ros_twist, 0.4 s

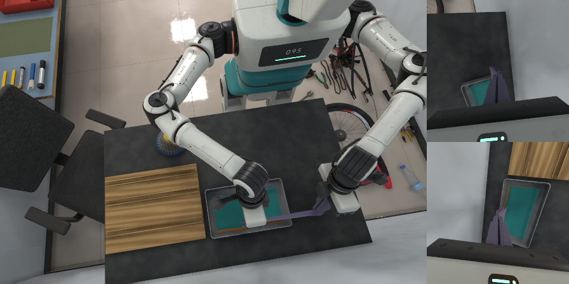R 618 -215 183, 33 4 -94, -94 0 -33, 2. L 619 -3 181, 33 -5 -94, 94 -2 33, 2. Base. Camera 604 -306 939, -32 2 -95, 15 99 -3

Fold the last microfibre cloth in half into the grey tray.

right_twist: {linear: {x: 0.006, y: -0.112, z: -0.006}, angular: {x: -0.01, y: -0.16, z: -0.01}}
right_gripper: {position: 0.000}
left_twist: {linear: {x: 0.008, y: -0.113, z: -0.005}, angular: {x: 0.00, y: -0.13, z: -0.01}}
left_gripper: {position: 0.001}
cmd_vel: {linear: {x: 0.000, y: 0.000}, angular: {z: 0.000}}
